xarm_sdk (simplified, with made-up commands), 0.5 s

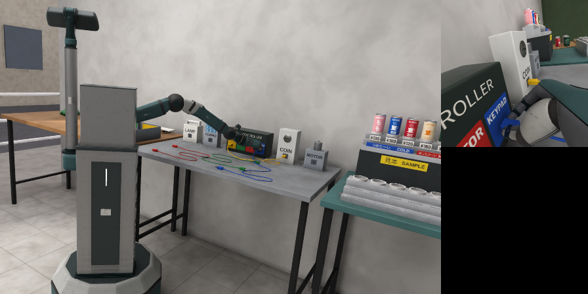R 211 -827 854, 62 -52 -59, -61 -79 6, 3, tips 14 35 124, 15 61 126, 6 45 63. Base. Camera -1678 -236 1293, 96 -18 -22, -17 -98 9
arm.set_servo_cartesian([211.2, -827.0, 853.7, 174.4, -53.6, -33.4])
arm.set_gripper_position(29)
arm.move_thumb(14.0, 34.6, 124.3)
arm.move_index(15.3, 61.0, 126.0)
arm.move_middle(6.5, 44.8, 62.9)
base.move(0.0, 0.0, 0.0)

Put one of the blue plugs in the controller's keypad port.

arm.set_servo_cartesian([204.0, -818.4, 866.9, 173.9, -53.5, -33.2])
arm.set_gripper_position(118)
arm.move_thumb(14.4, 24.6, 124.5)
arm.move_index(14.7, 71.1, 125.7)
arm.move_middle(6.5, 43.9, 64.5)
base.move(-0.3, 0.0, -0.1)
